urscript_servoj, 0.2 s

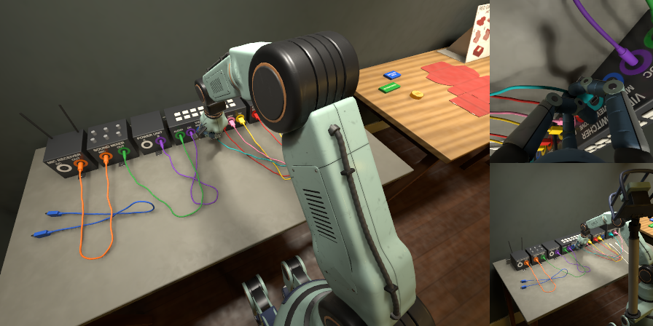R joints -7 29 85 -5 39 8, 602 62 45, 27 0 -96, 96 4 27, 14, tips 0 28 103, 8 -1 130, -8 -2 129. Torso joints 166. Base. Camera 49 180 589, 56 -25 -79, -40 -91 0
servoj([-0.1154, 0.5060, 1.4853, -0.0868, 0.6840, 0.1338])
rq_move(230)
set_thumb([0.000, 0.028, 0.103])
set_index([0.008, -0.001, 0.130])
set_middle([-0.008, -0.002, 0.129])
set_torso([0.166])
set_base([0.000, 0.000, 0.0000])

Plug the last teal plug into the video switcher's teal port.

servoj([-0.1074, 0.5152, 1.4695, -0.0581, 0.6808, 0.1086])
rq_move(234)
set_thumb([0.000, 0.028, 0.102])
set_index([-0.006, -0.003, 0.121])
set_middle([0.006, -0.002, 0.119])
set_base([0.000, 0.000, -0.0002])
